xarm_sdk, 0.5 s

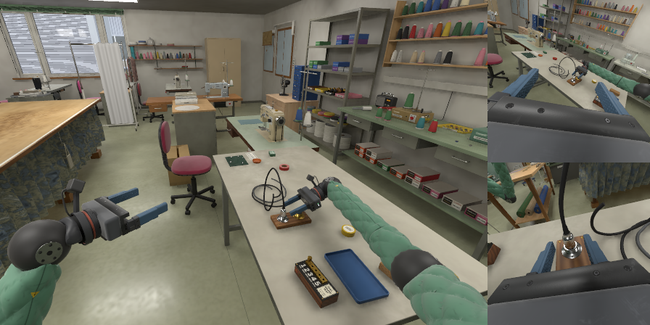R 970 -333 68, -13 93 -35, 99 14 1, 55. L 682 144 344, 70 -71 -7, -71 -70 3, 110. Camera 155 -15 672, 90 -14 -42, -15 -99 0
right.set_servo_cartesian([970.3, -332.9, 67.7, 179.0, -69.7, 99.0])
right.set_gripper_position(428)
left.set_servo_cartesian([681.8, 143.9, 343.8, 160.4, -85.6, -25.7])
left.set_gripper_position(850)

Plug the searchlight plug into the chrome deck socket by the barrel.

right.set_servo_cartesian([979.2, -398.3, 118.7, 179.0, -69.7, 99.1])
left.set_servo_cartesian([681.7, 143.7, 343.9, 160.2, -85.6, -25.5])
